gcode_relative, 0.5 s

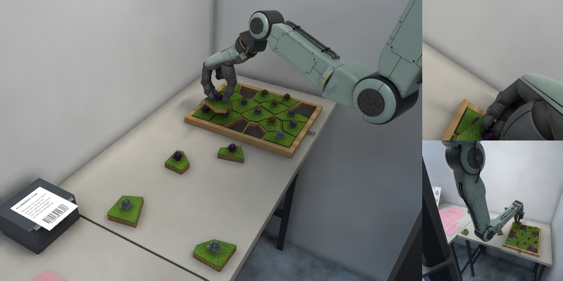R 570 188 99, -1 0 -100, 86 52 0, 25, tips 20 31 149, 31 76 150, 8 76 150, -14 50 70. Base. Camera -337 622 671, 73 -33 -59, -40 -92 2

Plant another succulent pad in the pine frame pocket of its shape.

G91 G1 X58.8 Y-30.0 Z-10.0 A0.2 B-0.2 C16.4 S10.5
